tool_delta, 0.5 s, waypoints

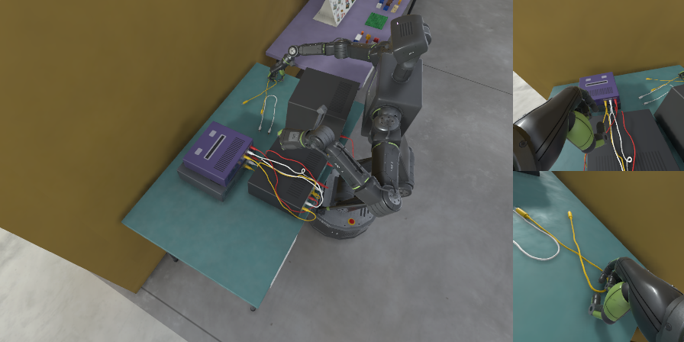R 118 1389 1476, 1 98 -21, -100 1 0, 11, tips 18 28 107, 18 66 108, 6 43 74, -10 41 66, -22 39 60. L 134 973 719, 12 91 40, 96 0 -27, 11, tips 18 -29 106, 17 -65 107, 6 -43 74, -10 -40 66, -21 -39 60. Base. Camera 1391, 0 86 51, 100 0 0

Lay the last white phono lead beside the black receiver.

R515500475502501498500t500500500i500500500m500500499r500500500l500500500 L500500500500500500501t500500500i500500500m500500500r500500499l500500500 B500500500
